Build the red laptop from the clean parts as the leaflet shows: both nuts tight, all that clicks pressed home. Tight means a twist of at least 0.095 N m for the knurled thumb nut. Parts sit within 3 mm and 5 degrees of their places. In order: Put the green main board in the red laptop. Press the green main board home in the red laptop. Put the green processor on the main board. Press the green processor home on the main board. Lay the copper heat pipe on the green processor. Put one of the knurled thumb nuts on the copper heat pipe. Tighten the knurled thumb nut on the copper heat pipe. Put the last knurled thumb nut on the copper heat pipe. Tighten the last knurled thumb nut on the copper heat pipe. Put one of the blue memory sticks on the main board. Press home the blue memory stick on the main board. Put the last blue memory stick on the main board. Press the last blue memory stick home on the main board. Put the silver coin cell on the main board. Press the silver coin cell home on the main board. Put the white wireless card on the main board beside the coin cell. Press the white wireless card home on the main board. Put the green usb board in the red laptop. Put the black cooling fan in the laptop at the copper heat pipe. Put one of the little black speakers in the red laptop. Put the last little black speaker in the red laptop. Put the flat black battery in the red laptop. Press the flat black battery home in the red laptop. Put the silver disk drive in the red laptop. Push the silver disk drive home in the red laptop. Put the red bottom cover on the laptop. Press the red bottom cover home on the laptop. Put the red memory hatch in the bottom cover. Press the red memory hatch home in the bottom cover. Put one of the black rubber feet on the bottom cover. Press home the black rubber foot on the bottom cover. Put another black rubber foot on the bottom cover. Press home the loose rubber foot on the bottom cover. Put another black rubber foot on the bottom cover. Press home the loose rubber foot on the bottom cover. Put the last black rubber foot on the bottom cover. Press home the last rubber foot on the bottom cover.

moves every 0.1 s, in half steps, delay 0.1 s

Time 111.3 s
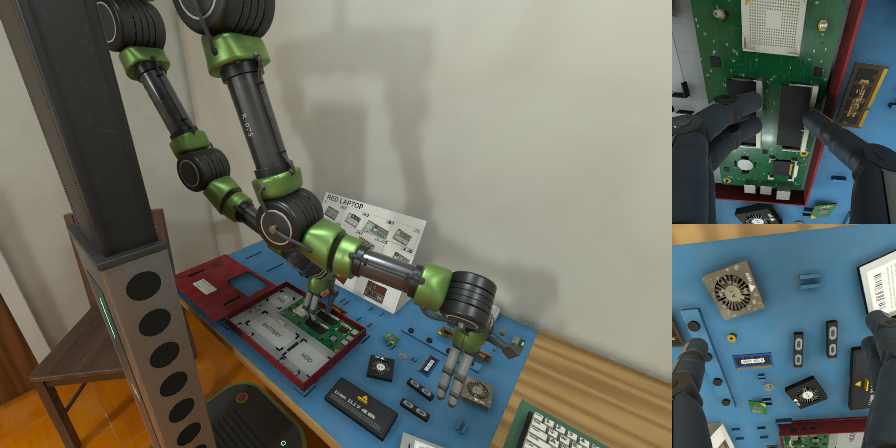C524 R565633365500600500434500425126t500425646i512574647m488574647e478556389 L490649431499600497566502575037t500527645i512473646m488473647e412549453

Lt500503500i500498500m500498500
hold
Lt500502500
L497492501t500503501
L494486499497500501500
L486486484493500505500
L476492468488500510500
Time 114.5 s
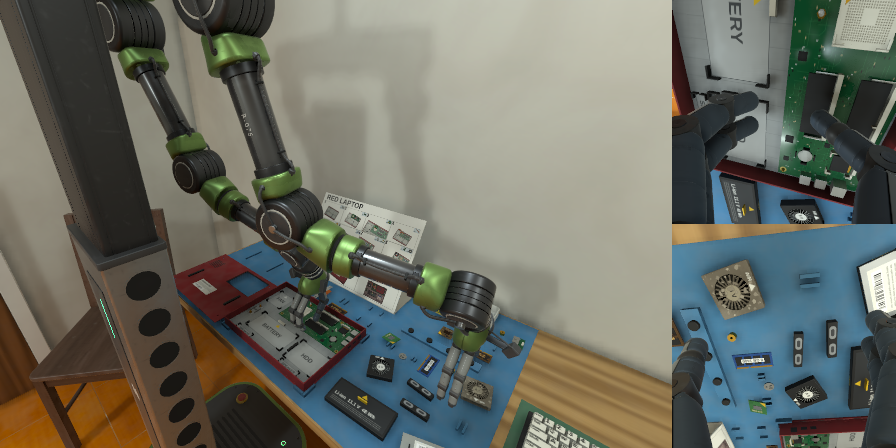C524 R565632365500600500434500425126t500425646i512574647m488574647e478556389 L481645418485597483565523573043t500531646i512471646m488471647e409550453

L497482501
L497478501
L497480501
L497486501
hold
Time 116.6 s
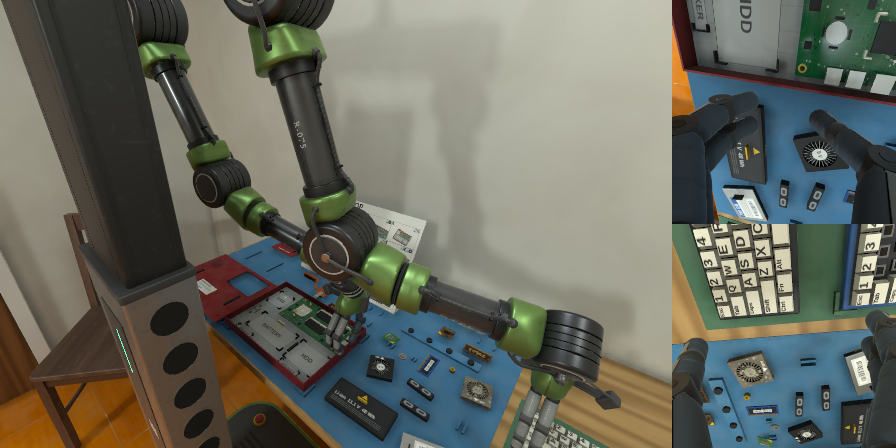C524 R590633342500600500434500425126t500425646i512574647m488574647e501556366 L506641394485597483565523573042t500530646i512471646m488471647e431551431

hold
hold
hold
hold
hold
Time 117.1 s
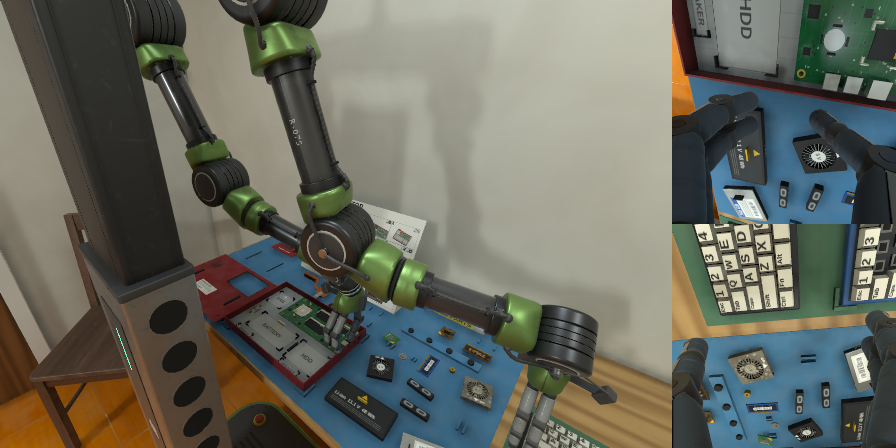C524 R589632343500600500434500425126t500425646i512574647m488574647e502556366 L505641395485597483565523573042t500530646i512471646m488471647e431551431

hold
hold
hold
hold
hold
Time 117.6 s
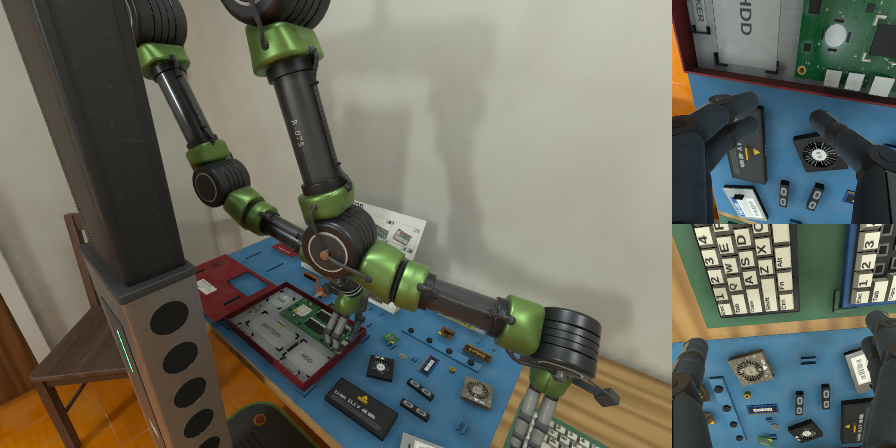C524 R589632343500600500434500425126t500425646i512574647m488574647e501556366 L505641395485597483565523573042t500530646i512471646m488471647e431551431

hold
R488502519500496500500t500502500i500498500m500498500 L483498516500498500500
R475506541500492500500t500511500i500489500m500489500 L464496536500496500500
R459510574499486497500t500512500i500488500m500488500 L437496565501486498500
R445512598498480495500t500511499i500489499m500489499 L418494585501474498500
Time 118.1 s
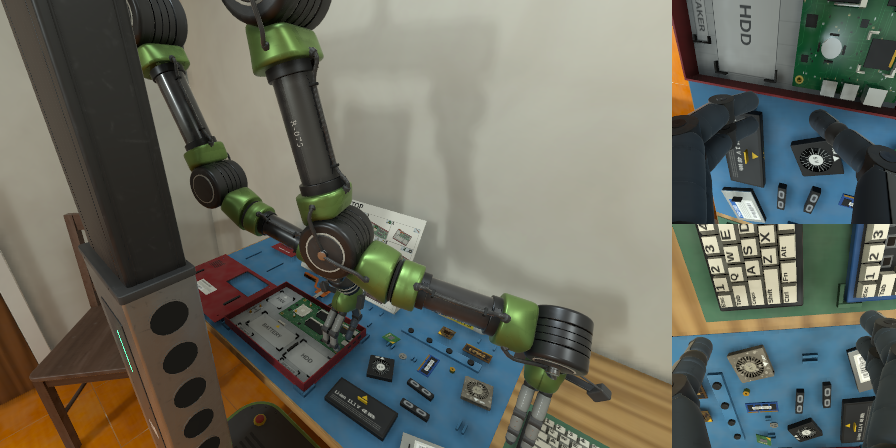C524 R587634348500600500437500423113t500434646i512564647m488564647e498557369 L501641399486597483563522575042t500530646i512471646m488471647e425554435

R437516614497474492500t500510499i500490499m500490499 L405494598503464499500
R434518621495470491500t500511500i500489500m500489500 L399492604503458499500
R434520624496466489500t500512500i500488500m500488500 L399492604504454502500
R434522624498464490500t500513500i500487500m500487500 L399494606504452502500
R434522624499460488500t500512500i500488500m500488500 L401494605504450502500
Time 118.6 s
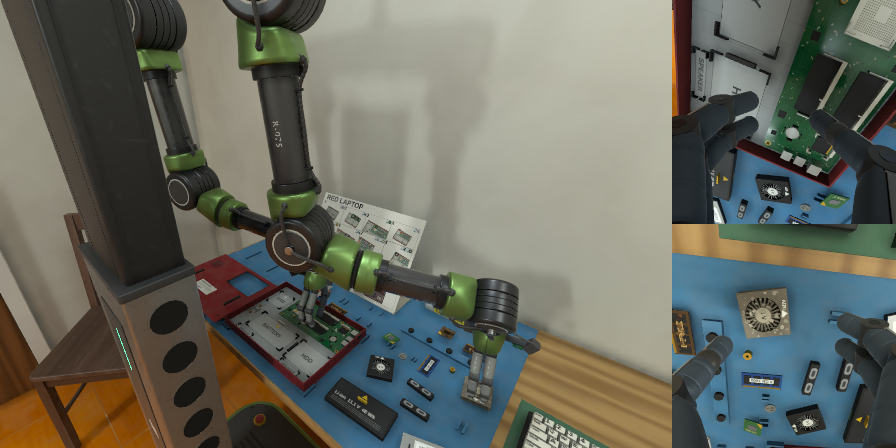C524 R574638373507600498454501411079t500451645i512547647m488547647e481559376 L482639420491598481539521590042t500530646i512471646m488471647e402559448

R433522623499458488500t500512500i500488500m500488500 L400494607503450504500
R433522623500456487500t500512500i500488500m500488500 L399494609504448504500
R435522618500452487500t500512500i500488500m500488500 L399494609504446506500
R449518591501442489500t500512500i500488500m500488500 L399494609505446507500
R465512561500430491500t500503500i500497500m500497500 L402494608505444509500
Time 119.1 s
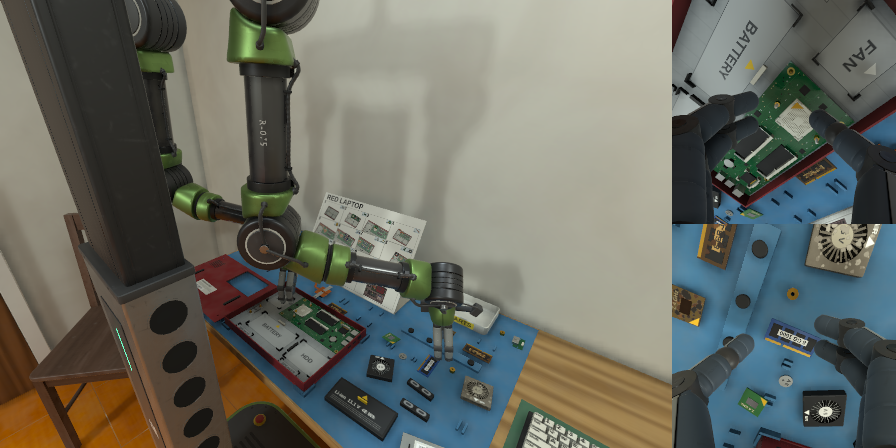C524 R562642397516599500486502401043t500469646i512530647m488530647e469559376 L462638443496598480503520598042t500530646i512471646m488471647e382558453

R480508537502422492500t500515495i500488497m500488497 L402494608506444510500
R487506527501416494500t500503500i500498500m500498500 L405496607506444510500
R488506521501414494500t500514496i500489497m500489497 L405496607505444512500
R488506519501414494500t500498502i500500501m500500501 L404496609505444512500
R488506519498416495500t500508498i500493499m500493499 L404494609506444514500
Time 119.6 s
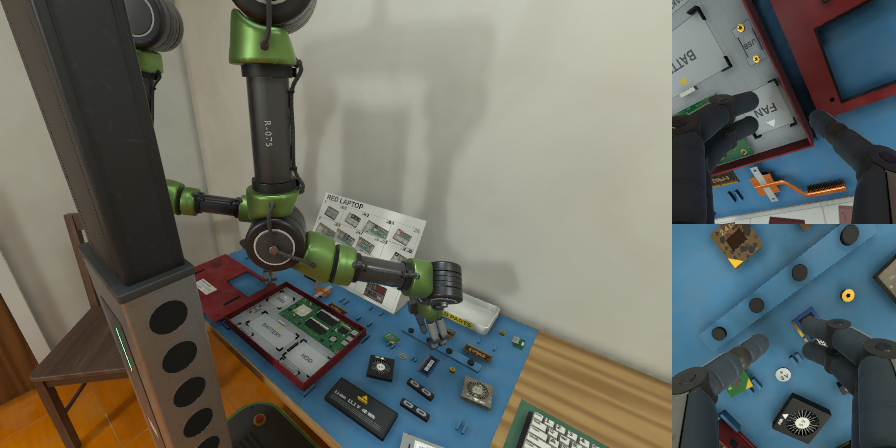C524 R558644404518598511548501412023t500480644i512520645m488520645e475559376 L440637467497598481459516590042t500530646i512471646m488471647e369555445

R489506517498416495500t500494503i500503502m500503502 L404494609508444515500
R489504517498414495500 L404494609508444515500
R490504515498414495500t500494502 L402494608509446513500
R490504515496414494500 L400494607509446513500
R490504515496416494500 L399494606512448512500
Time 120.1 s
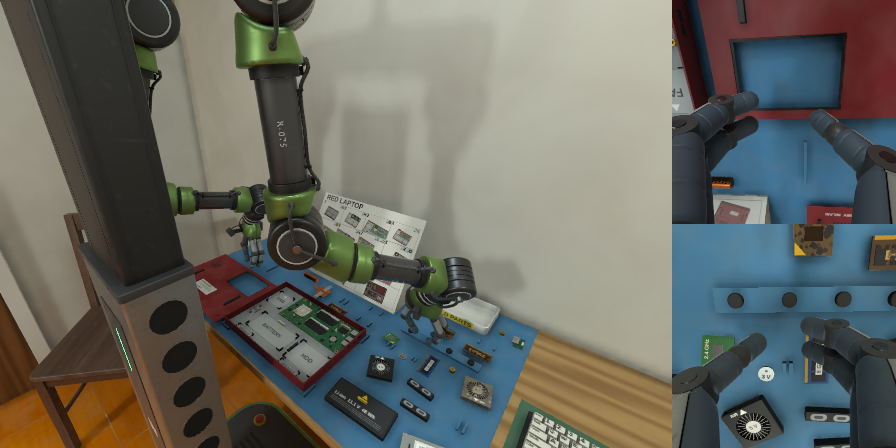C524 R557645407514597518587497450029t500476646i512522647m488522647e484559377 L423636487495599484429508570042t500530646i512471646m488471647e374555431

R488504516496416494500 L397494605513450511500
R488502514496416494500 L395492604513452509500
R487504513496414496500 L391492603515456505500
R488502514496414496500 L391490600517458502500
R487502513495416497500 L388490596516460499500
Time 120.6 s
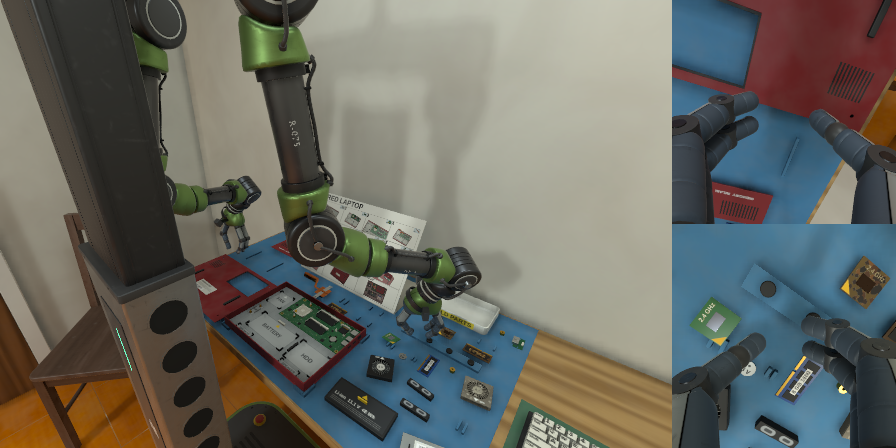C524 R554646411505597522599492514029t500476646i512523647m488523647e491559379 L399634510496600491408500540042t500530646i512471646m488471647e389557429

R487500513494416495500 L388488596517462497500
R485500513493416496500 L392490592515466496500
R485498513493414496500 L403490584513472495500
R485496513494414499500 L423492567
R481496511493414501500 L446494547505492498500
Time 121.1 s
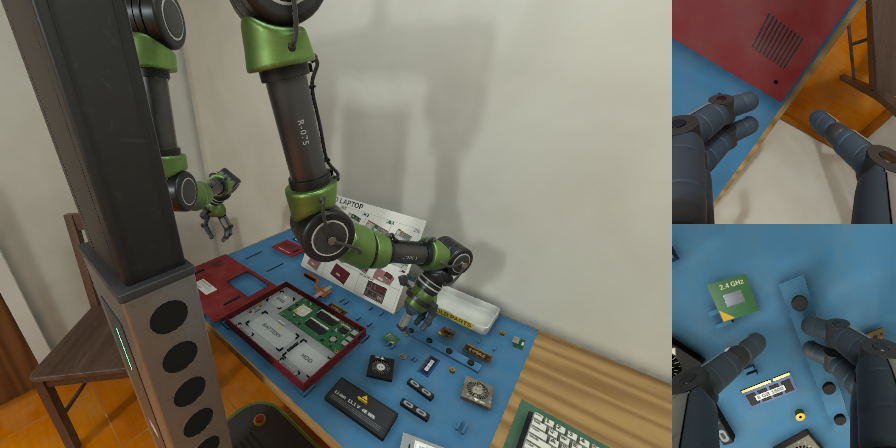C524 R551646413495598517573491568029t500476646i512523647m488523647e493558382 L380633527500600499402500521042t500530646i512471646m488471647e397559438

R479496510492416503500 L469496527
R480496508492416503500
R481494506492416503500 L496498504502500501500
R479494505492416503500
R476494504494414504500
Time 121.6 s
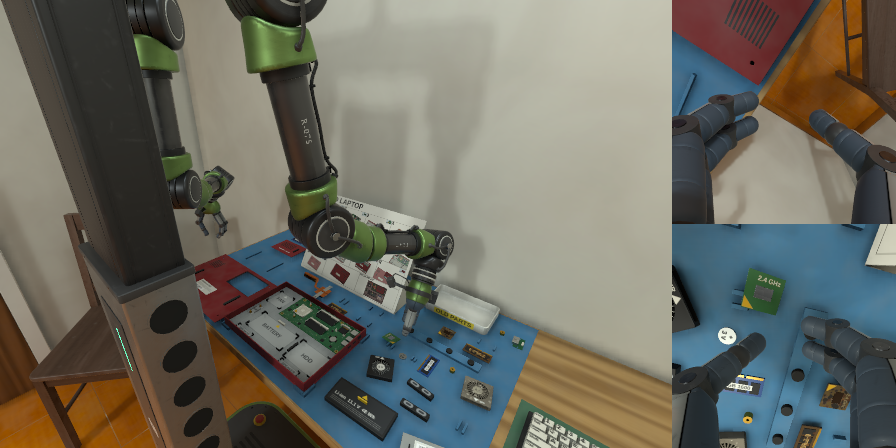C524 R547646415486599506522497598029t500476646i512523647m488523647e492558384 L378632529500600500402500520042t500530646i512471646m488471647e397559441

R476494504494414504500
R477494502496414504500
R475496501496416504500
R473498500496416504500
R471502499496416503500
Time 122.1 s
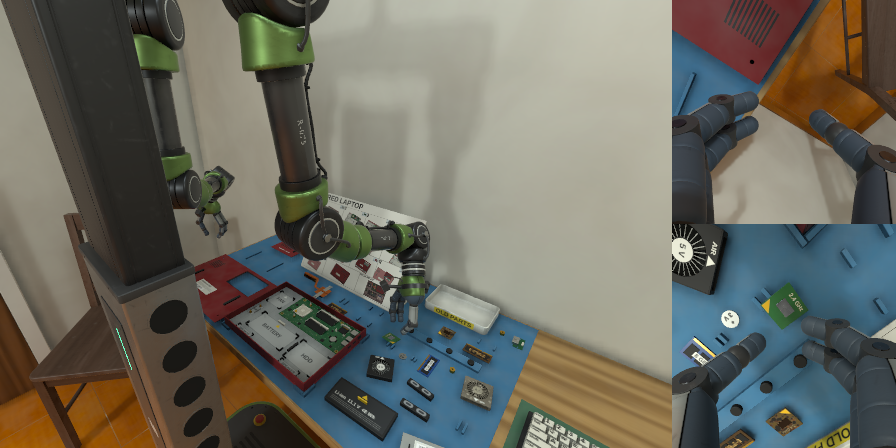C524 R542645415483598493462500593029t500476646i512523647m488523647e486559382 L378632529500600500402500520042t500530646i512471646m488471647e397559441

R471510499496422503500
R471518499499432502500
R480526499499454502500
R487530498
R496524500500490500500
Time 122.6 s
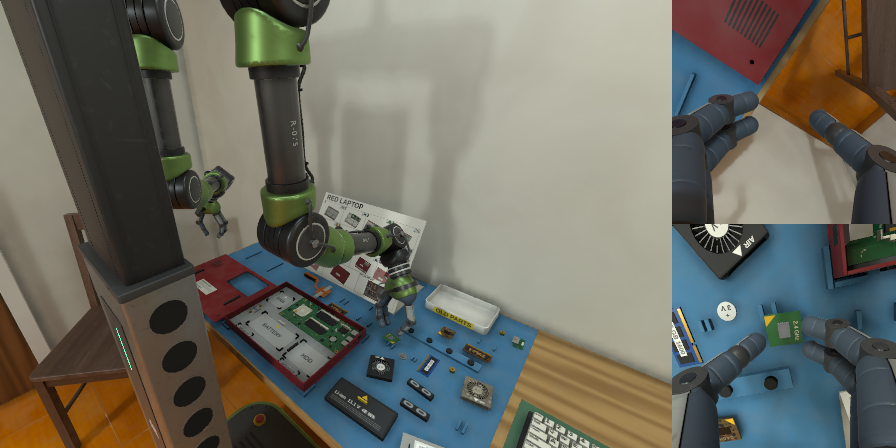C524 R538649415486598485431501573029t500476646i512523647m488523647e481559378 L378632529500600500402500520042t500530646i512471646m488471647e397559441

R498512499
hold
hold
hold
hold
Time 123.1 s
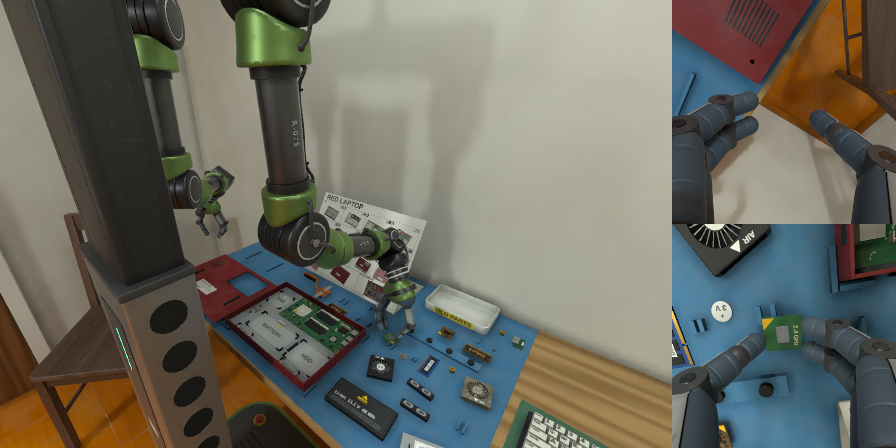C524 R538650415486598485430501572029t500476646i512523647m488523647e481559378 L378632529500600500402500520042t500530646i512471646m488471647e397559441

hold
R501500498 L501498498
L502498496
hold
hold
hold
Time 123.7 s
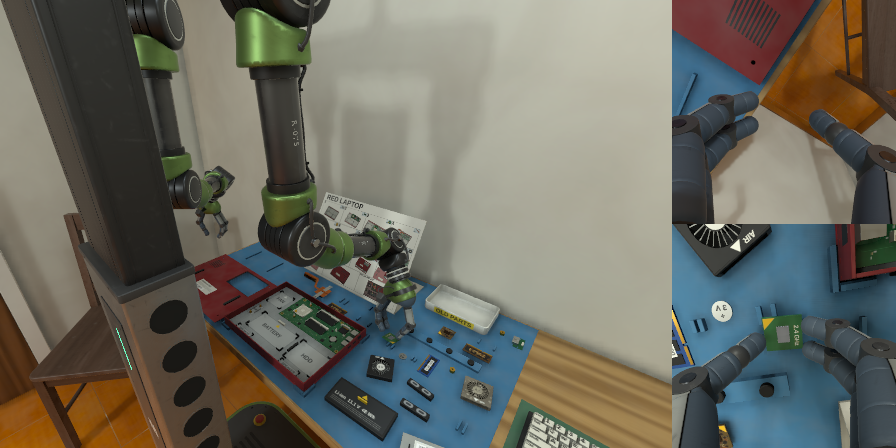C524 R538650415486598485431501572029t500476646i512523647m488523647e481559378 L378632529500600500402500520042t500530646i512471646m488471647e397559441

R500504500
R503510504499500502500
R503516504
R501520503
R498518499
R499514497
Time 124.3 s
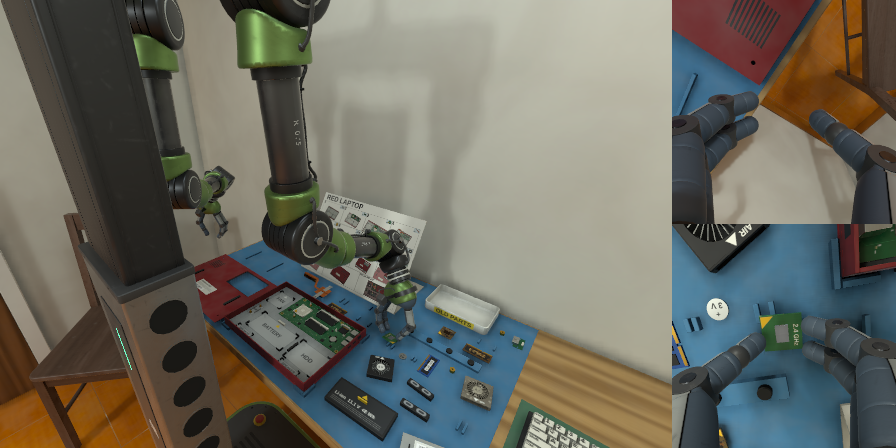C524 R538653416485598485430501572029t500476646i512523647m488523647e483559380 L378632529500600500402500520042t500530646i512471646m488471647e397559441

hold
hold
hold
Rt500505500i500495500m500495500
hold
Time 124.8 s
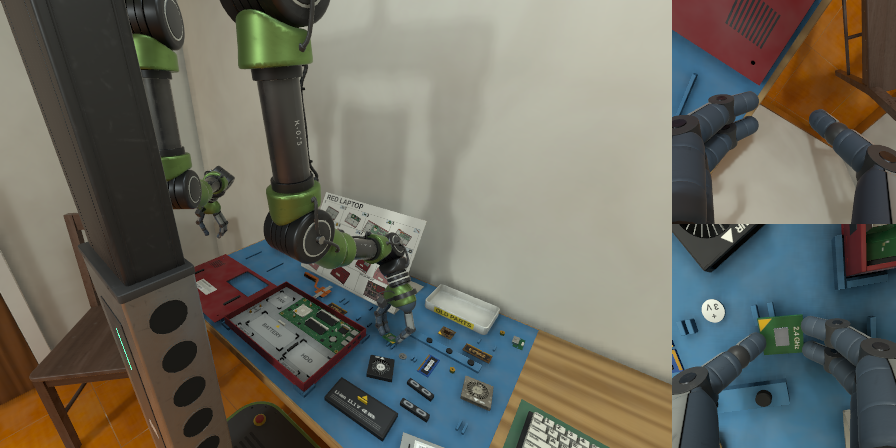C524 R538654416485598485431501572026t500478646i512521647m488522647e483559380 L378632529500600500402500520042t500530646i512471646m488471647e397559441

Rt500505500i500495500
R498502499t500506500i500500499m500494500
Rt500506500m500494500
Rt500501500i500501500m500494500
Rm500496499
Rt500506498i500498500m500496498
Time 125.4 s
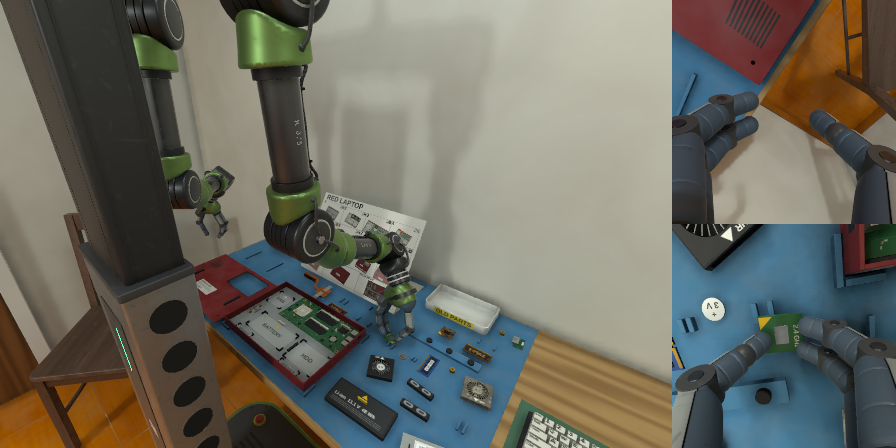C524 R539654416485598485431501572022t500480646i512521647m488517648e483559380 L378632529500600500402500520042t500530646i512471646m488471647e397559441

Rt500510497i500495499m500494498
Rt500511496i500494498m500492497
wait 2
R497494496
R496482498
R486462502501510498500
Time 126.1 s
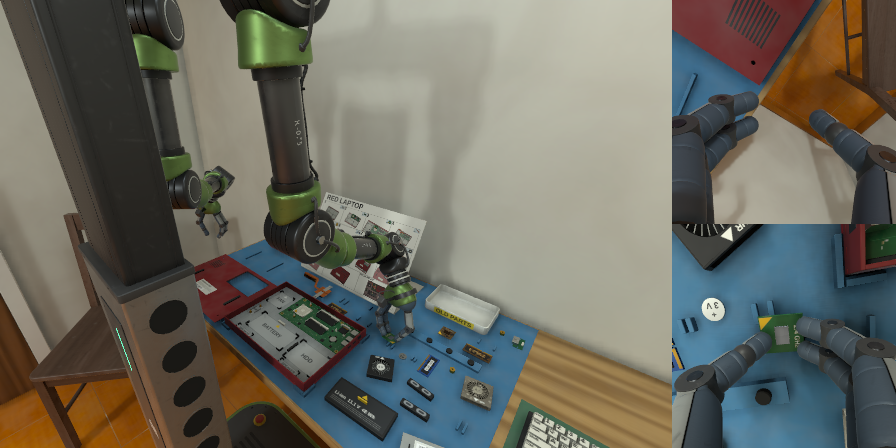C524 R538654416485598485431501572020t500481646i512519646m488519647e483559380 L378632529500600500402500520042t500530646i512471646m488471647e397559441

R471446510502522496500
R441448520503538490500
R419460529504552487500
R406476532508560484500
R406484532511564483500
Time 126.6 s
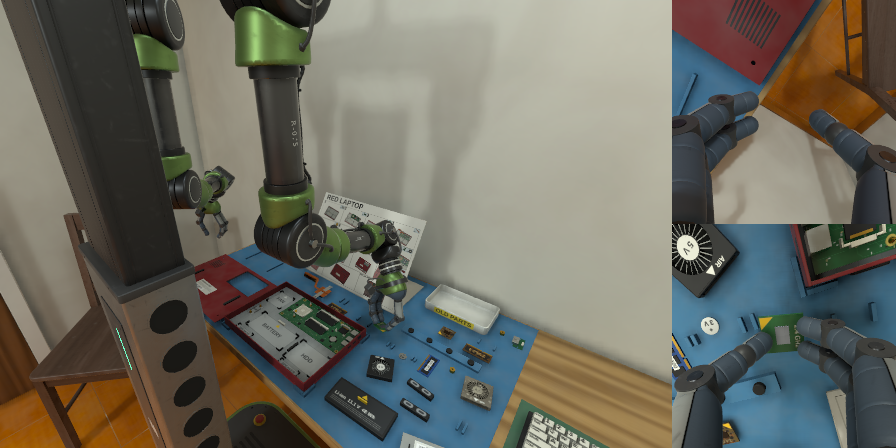C524 R527645421489599491452503588020t500481646i512519646m488519647e478559375 L378632529500600500402500520042t500530646i512471646m488471647e397559441

R407490530515564483500
R411494527517564484500
R412498526520564486500
R412500526521564488500
R412502526519566494500
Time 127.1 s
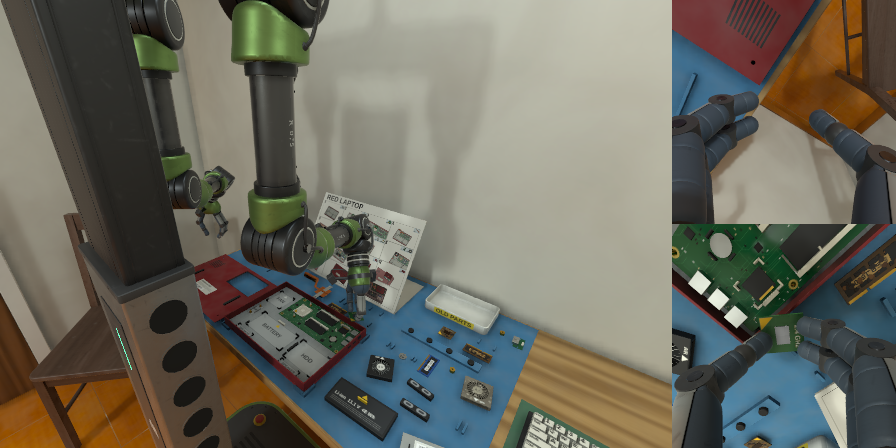C524 R511644427500600504490496599020t500482646i512519646m488519647e475559366 L378632529500600500402500520042t500530646i512471646m488471647e397559441

R411502527514568498500
R412504528508568502500
R411506532502568505500
R410506534493568510500
R408506537487566513500
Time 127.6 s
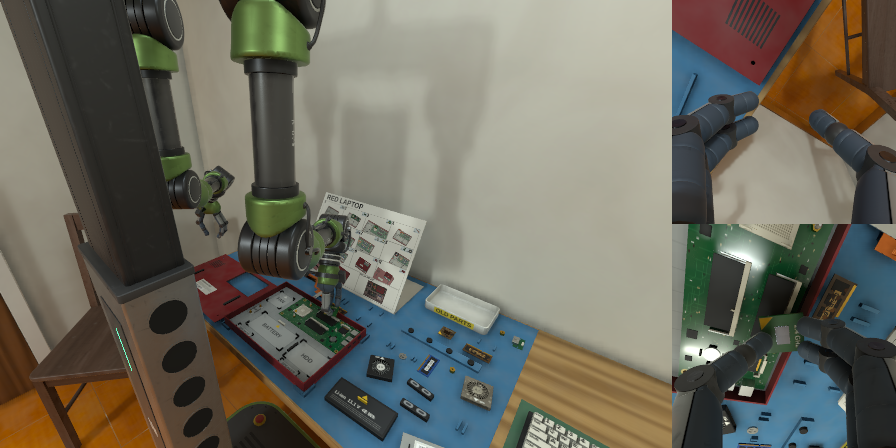C524 R493644433506599510536489593020t500482646i512519646m488519647e477559365 L378632529500600500402500520042t500530646i512471646m488471647e397559441

R410506538485558513500
R414508534486546511500
R434510525492530507500
R456512516
R477510506
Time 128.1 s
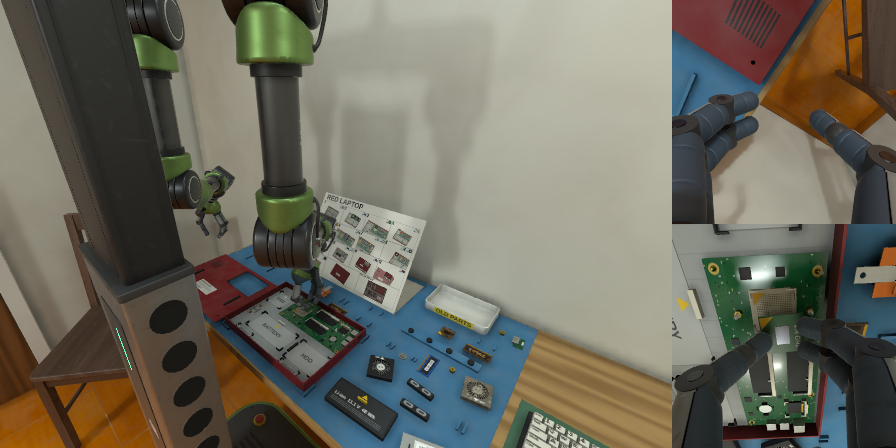C524 R477646439501600500565499576020t500482646i512519646m488519647e479559373 L378632529500600500402500520042t500530646i512471646m488471647e397559441

hold
hold
hold
hold
R499502497
R500504496499502497500
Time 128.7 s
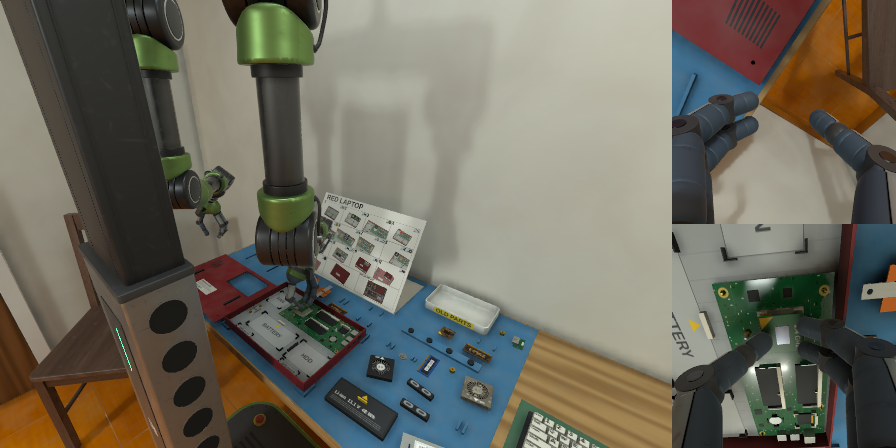C524 R475647440500600500566500575020t500482646i512519646m488519647e479559373 L378632529500600500402500520042t500530646i512471646m488471647e397559441

R500508496
R499508497
R499510497
R501508498
R501508498
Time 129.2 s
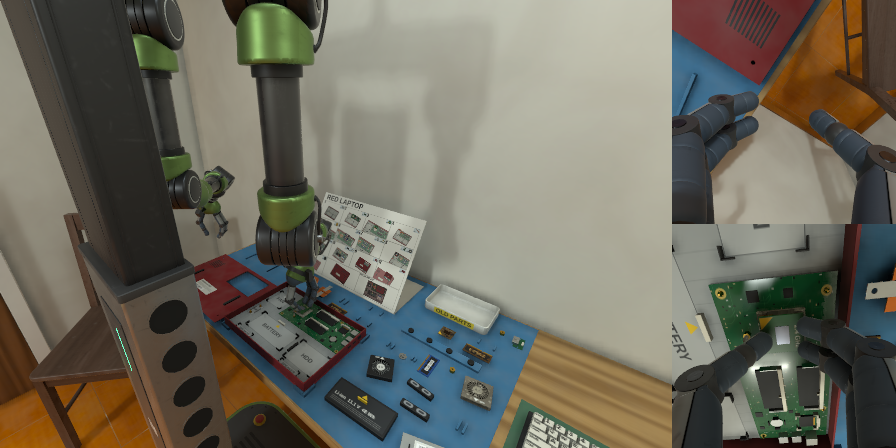C524 R475649440501600499567500574020t500482646i512519646m488519647e480559374 L378632529500600500402500520042t500530646i512471646m488471647e397559441

hold
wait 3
Rt500509497i500496499m500492498
Rt500504498i500499499m500497498
Rt500498499i500501500m500501499
Rt500496500i500502500m500503499
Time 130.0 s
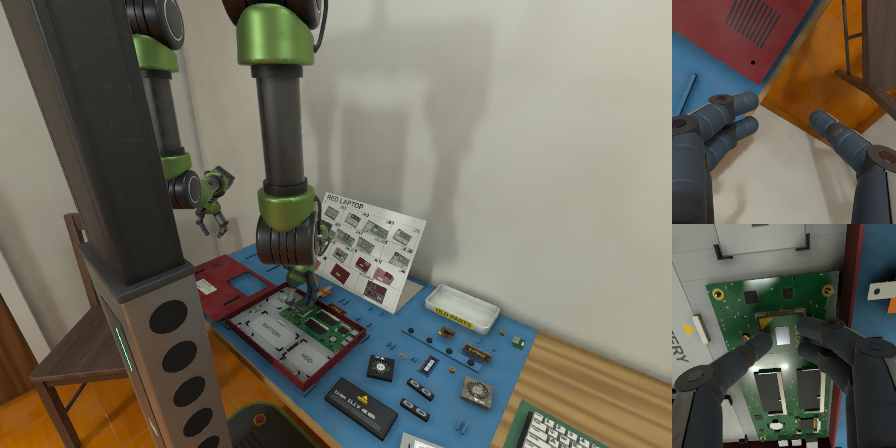C524 R475650440501600499567500574020t500481645i512519646m488519647e480559374 L378632529500600500402500520042t500530646i512471646m488471647e397559441

Rt500495501i500503501
R499500497t500497500i500502500
R499496497t500499500i500501500
R499490497
R502486501504500496500
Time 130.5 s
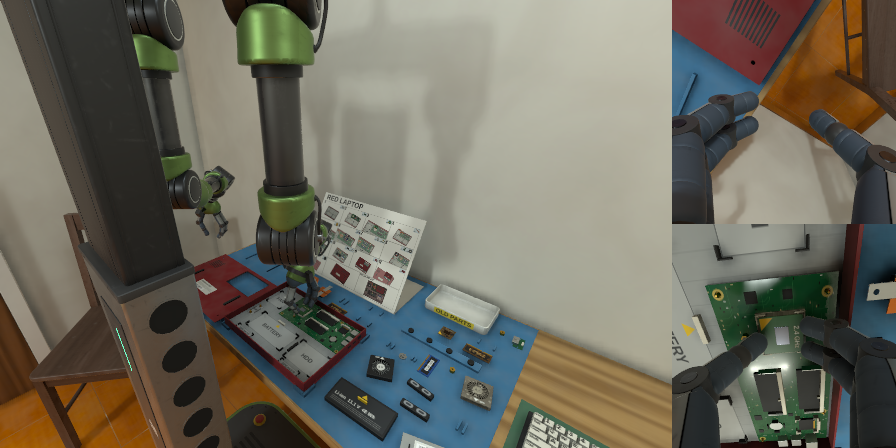C524 R475649440501600499567499574027t500477645i512521646m488522646e480559374 L378632529500600500402500520042t500530646i512471646m488471647e397559441

R508486506514500489500
R512490512524500483500
R515492514529500478500
R513496513525500481500
R509502509518500486500
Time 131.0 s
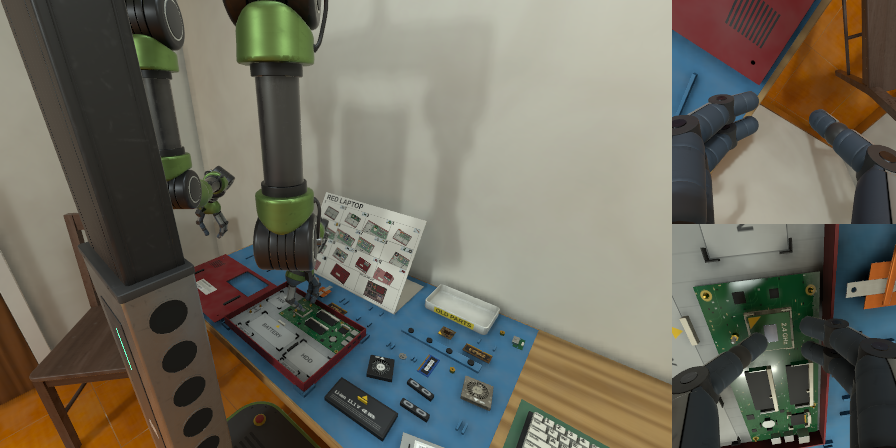C524 R477647442512598513566482573027t500477645i512521646m488522646e479559367 L378632529500600500402500520042t500530646i512471646m488471647e397559441

R505512503
R502520501
R501522498
R501526498
R502526501
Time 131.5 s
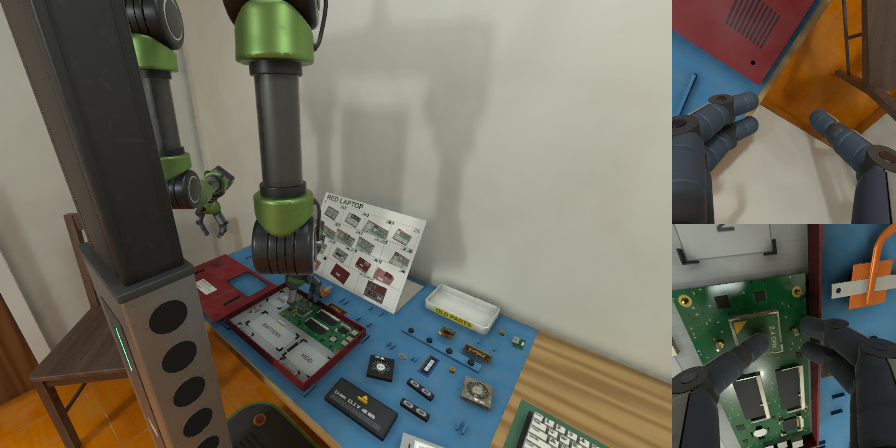C524 R477649443515598516565478573025t500480644i512521646m488522646e480559366 L378632529500600500402500520042t500530646i512471646m488471647e397559441

R504526502t500496502
Rt500494503
Rt500493504
R506514505t500491505
R506502505t500490506
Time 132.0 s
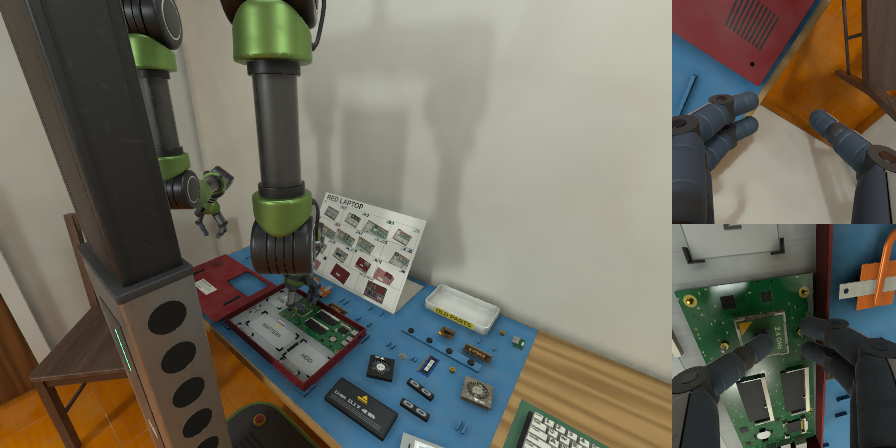C524 R477649442514598516565479573022t500482642i512521646m488522646e480559367 L378632528500600500402500520042t500530646i512471646m488471647e397559441

R506486505t500489506
R504472504t500489505
R502468501
R499474497t500498500
Rt500504498
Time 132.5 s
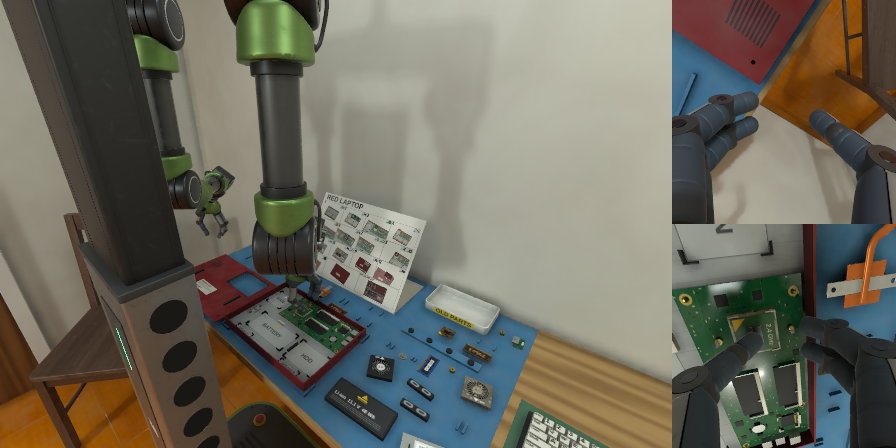C524 R478645443515598517565478572033t500471648i512521646m488522646e480559365 L378632529500600500402500520042t500530646i512471646m488471647e397559441

Rt500506497
hold
R501498498
hold
R500492500
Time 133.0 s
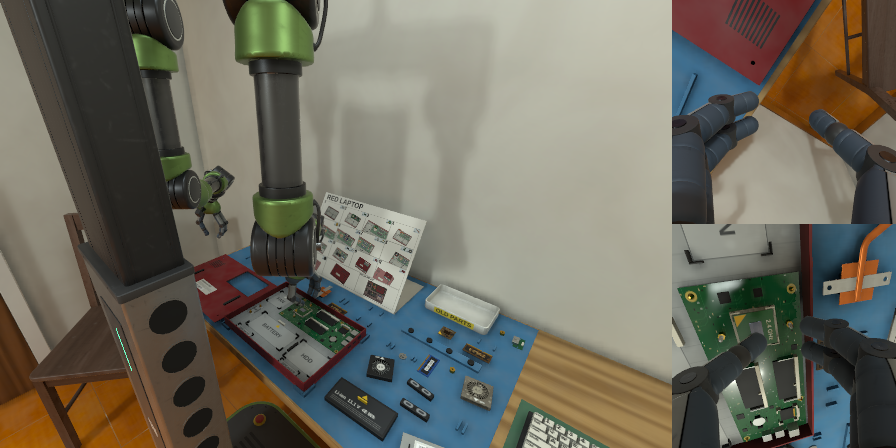C524 R478644443515597517565477572027t500477645i512521646m488522646e480559364 L378632529500600500402500520042t500530646i512471646m488471647e397559441

R500486500
R498486499
hold
hold
R501498498
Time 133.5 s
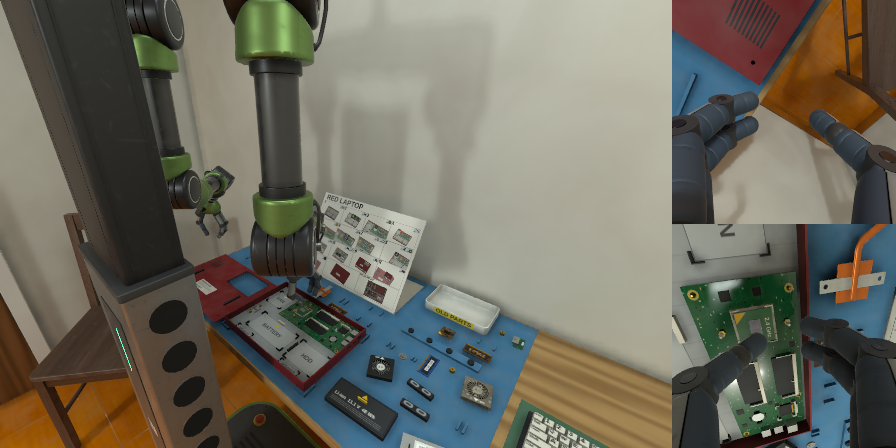C524 R478642443515597517565477572027t500477645i512521646m488522646e480559364 L378632529500600500402500520042t500530646i512471646m488471647e397559441

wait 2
Rt500498501i500503501m500502501
Rt500485504i500515504m500515504
Rt500466504i500533504m500533504
Rt500456500i500540501m500540501
Rt500466497i500537496m500537496
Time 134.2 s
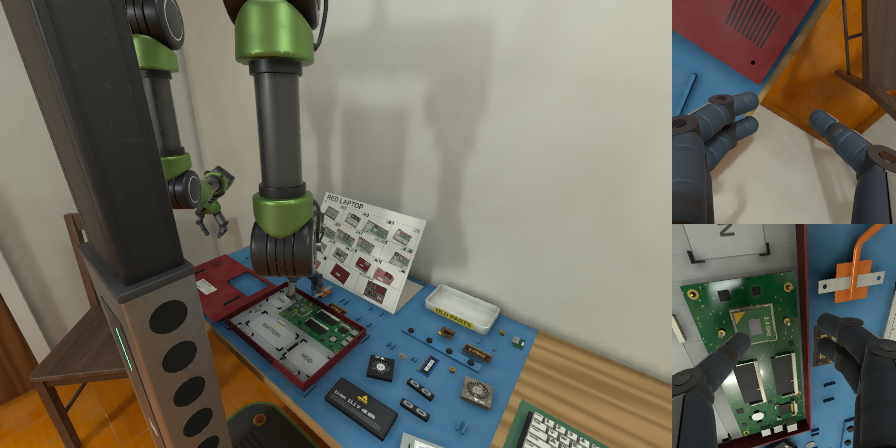C524 R478642443515597517565477572086t500447650i512550651m488550651e480559364 L378632529500600500402500520042t500530646i512471646m488471647e397559441

Rt500478495i500524495m500524495
Rt500490497m500512497
hold
hold
R502500519500496500500t500509500i500491500m500491500
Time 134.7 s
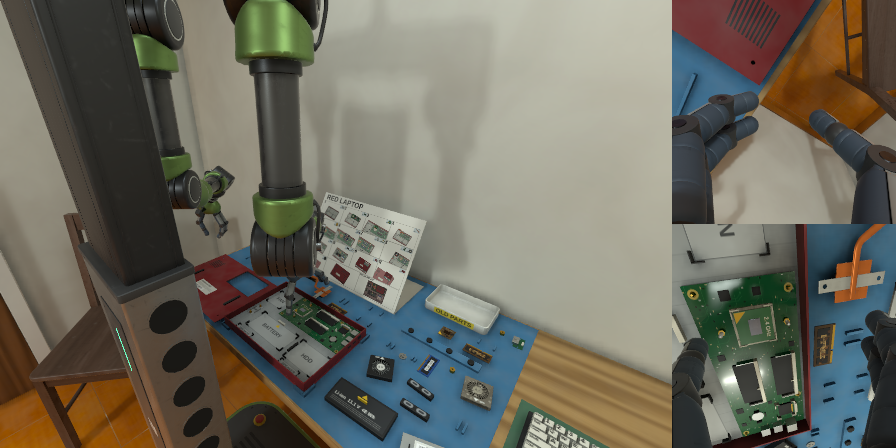C524 R478642443515597517565477572126t500425645i512574646m488573647e479559364 L378632529500600500402500520042t500530646i512471646m488471647e397559441

R505502536499490502500t500512500i500488500m500488500
R506504547496468503500t500511500i500488500m500489500
R507504548494446504500t500511499i500489499m500490499
R506504546494428504500t500511500i500489500m500489500
R507502544492420503500t500511500i500488500m500489500
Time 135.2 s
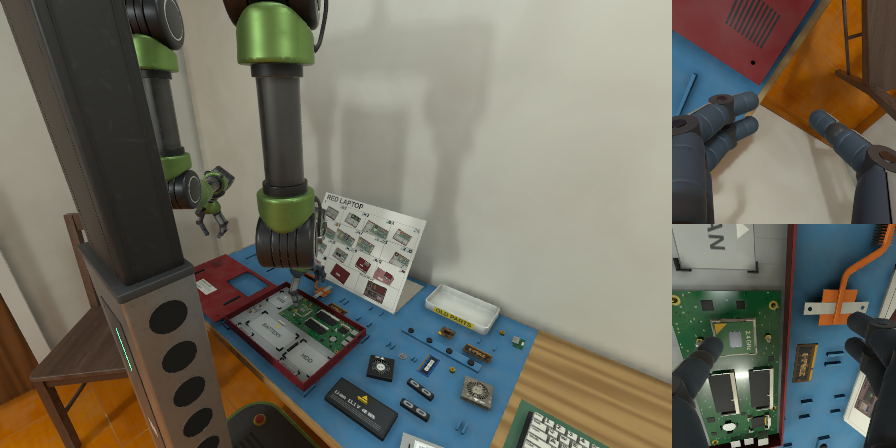C524 R479643452509598518546480587096t500443645i512555646m488556647e480559375 L378632529500600500402500520042t500530646i512471646m488471647e397559441

R505502540492418503500t500512500i500487499m500488500
R506500538491416500500t500512496i500488494m500489496
R504500538491416500500t500512492i500488489m500489492
R504502538491416500500t500513485i500487486m500487485
R505502536490416497500t500512487i500489489m500488487
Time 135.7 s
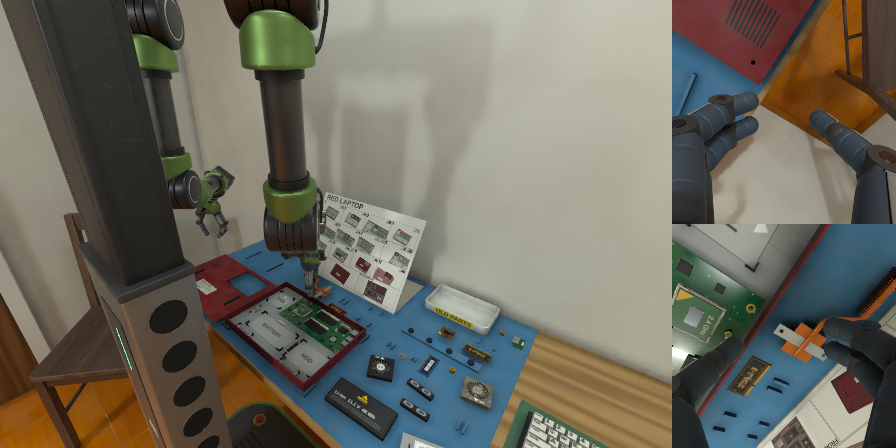C524 R480644460498599514489486598057t500462638i512535636m488537639e480559388 L378632529500600500402500520042t500530646i512471646m488471647e397559441

R505502536490416497500t500511492i500489495m500489492
R505502536491414496500t500510497i500490498m500490497
R503502535491414496500t500511499i500488499m500488499
R504504538494414495500t500503499i500498499m500498499
R504504538495416493500t500509496i500494498m500494498
